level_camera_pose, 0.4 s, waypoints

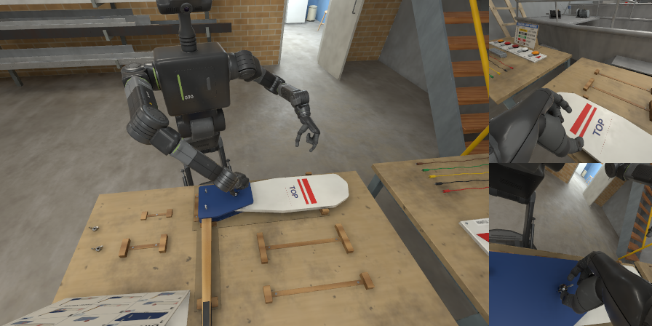R -40 780 618, -1 100 1, 42 -1 91, 11, tips 15 29 124, 15 67 125, 6 44 74, -10 40 66, -21 39 59. L 273 649 768, -32 81 -49, -85 -1 53, 32, tips 15 -14 124, 15 -79 125, 6 -44 75, -10 -41 66, -21 -39 60. Base. Camera 863, 0 70 71, 100 0 0
R490695405499600501542499591011t500500500i500500500m500500500r500500500l500500500 L568662442468581451415499553032t500500500i500500500m500500500r500500500l500500500 B500500500

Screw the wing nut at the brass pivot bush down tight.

R490697405500600500542500591008t500499500i500499500m500500501 Lt501500500 B501499500
